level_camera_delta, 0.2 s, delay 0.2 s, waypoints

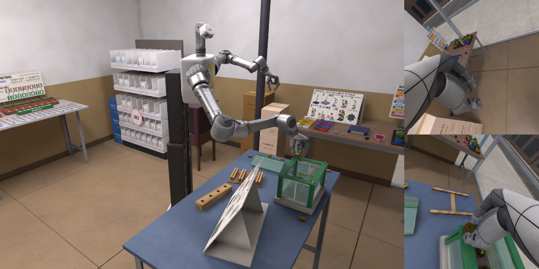R 513 666 1358, -2 100 0, 93 1 36, 9, tips 16 32 134, 17 67 135, 7 47 72, -11 45 63. L 542 466 2111, 0 100 0, -100 0 2, 18, tips 16 -34 134, 26 -68 135, 7 -68 135, -11 -44 71. Base. Camera 851, -1 37 93, 100 2 0

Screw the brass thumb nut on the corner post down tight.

R500500500499553498491t502520494i503481493m500500498r500500498 L500500501500500500501t500500500m500500500r500500499 B500499500
